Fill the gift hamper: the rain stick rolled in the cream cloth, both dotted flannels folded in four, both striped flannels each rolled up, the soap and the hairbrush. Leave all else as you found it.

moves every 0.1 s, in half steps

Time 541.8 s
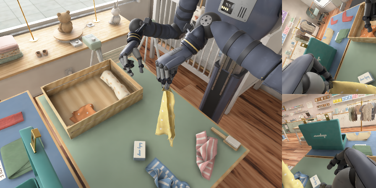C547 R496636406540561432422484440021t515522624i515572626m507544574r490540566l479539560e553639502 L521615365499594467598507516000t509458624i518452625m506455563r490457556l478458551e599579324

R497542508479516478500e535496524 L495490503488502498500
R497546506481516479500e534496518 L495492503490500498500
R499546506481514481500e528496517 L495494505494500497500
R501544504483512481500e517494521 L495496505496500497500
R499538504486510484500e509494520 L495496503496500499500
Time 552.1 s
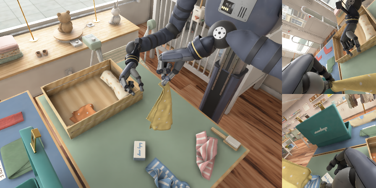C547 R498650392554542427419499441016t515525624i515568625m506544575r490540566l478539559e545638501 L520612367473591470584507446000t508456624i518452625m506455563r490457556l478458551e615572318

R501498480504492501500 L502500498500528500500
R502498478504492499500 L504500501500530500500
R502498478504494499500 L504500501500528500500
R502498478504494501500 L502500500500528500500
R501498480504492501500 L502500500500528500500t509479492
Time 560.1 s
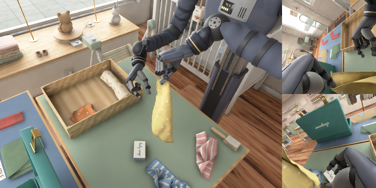C547 R505650389552547428418502442016t515525624i515568625m506544575r490540566l478539559e549639500 L519612366485591462597507477000t507448621i520465619m506454562r490457556l478458551e606571320

R506500513498506500500 L496498499500470500500
R506500511500506500500 L496498499498470500500
R506500511500506502500 L498500500498468500500
R506500511498506502500 L498500498500468500500
R508502511498504500500 L496500497500470500500
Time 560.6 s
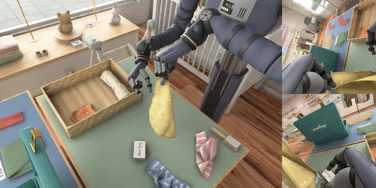C547 R507650392547546425415501447016t515525624i515568625m506544575r490540566l478539559e554639503 L519611365496591459600507506000t507448621i520465619m506454562r490457556l478458551e597572324

R508502511498504500500 L496500499500470500500
R506502513500506500500 L496500499500470500500
R506502513500506500500 L496498499500470498500
R506500511500506502500 L496498497500470498500
R507500509498506502500 L498500498498472500500
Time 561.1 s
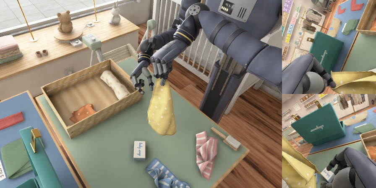C547 R508651395544546423413501451016t515525624i515568625m506544575r490540566l478539559e559639506 L518611365508591460594506533000t507448621i520465619m506454562r490457556l478458551e589574329

R507500509e510494514 L498500498498474500500e475496516
R505502507500504500500e499492518 L498500500500480500500
R503500505e493494517 L498498500500486500500e487486508
hold
R502500502
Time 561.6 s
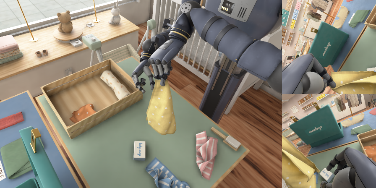C547 R509651396541546421411500454016t515525624i515568625m506544575r490540566l478539559e560638509 L518611365514591462588506547000t507448621i520465619m506454562r490457556l478458551e584572332

hold
hold
L500500500
hold
hold
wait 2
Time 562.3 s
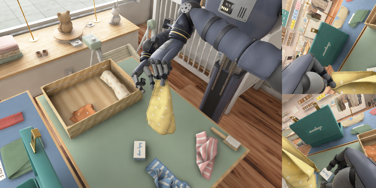C547 R509651397541546421411500454016t515525624i515568625m506544575r490540566l478539559e560638509 L518611365514591462588506547000t507448621i520465619m506454562r490457556l478458551e584572332

hold
hold
hold
hold
hold
hold
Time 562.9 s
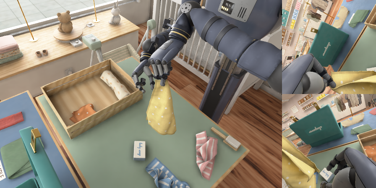C547 R509651397541546421411500454016t515525624i515568625m506544575r490540566l478539559e560638509 L518611364514591462588506547000t507448621i520465619m506454562r490457556l478458551e584572332

Re482494513
Re451484537
R498500500e429476547
Re426472545
Re429470537
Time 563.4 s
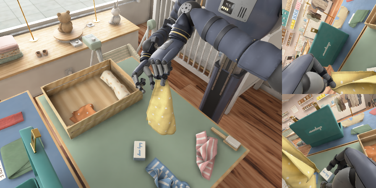C547 R509651396541546421411500454016t515525624i515568625m506544575r490540566l478539559e547633517 L518611364514591462588506547000t507448621i520465619m506454562r490457556l478458551e584572332

Re436470532
Re441472525
Re446472519
Re449472514
Re454474511
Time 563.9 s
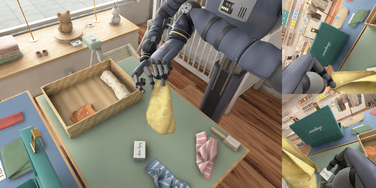C547 R509651396541546421411500454016t515525624i515568625m506544575r490540566l478539559e532626523 L518611364514591462588506547000t507448621i520465619m506454562r490457556l478458551e584572332

Re458476509
Re463478506
Re465478504
Re465478502
Re467478501
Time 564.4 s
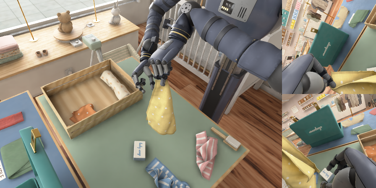C547 R509651396541546421411500454016t515525624i515568625m506544575r490540566l478539559e522620524 L518611364514591462588506547000t507448621i520465619m506454562r490457556l478458551e584572332

Re467478501
Re468478499
Re468478499
R502498500e468478497
Re468478495
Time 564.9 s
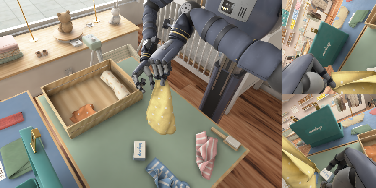C547 R509651397541546421411500454016t515525624i515568625m506544575r490540566l478539559e514614524 L518611364514591462588506547000t507448621i520465619m506454562r490457556l478458551e584572332

Ri500502500e469478493
R502500500498504498500t501497500i500503500e483486495
R506500501498508498500i500503500e504502501
R512500504501514496500t500498500
R515500505503522496500
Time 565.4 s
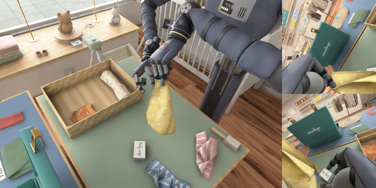C547 R510651397537545419409501459020t515522624i515571625m506544575r490540566l478539559e512613524 L518611364514591462588506547000t507448621i520465619m506454562r490457556l478458551e584572332

R517498505501526494500
R518498503501530492500
R520498501501530492500
R520498499501530494500
R518498499501532494500e552540480
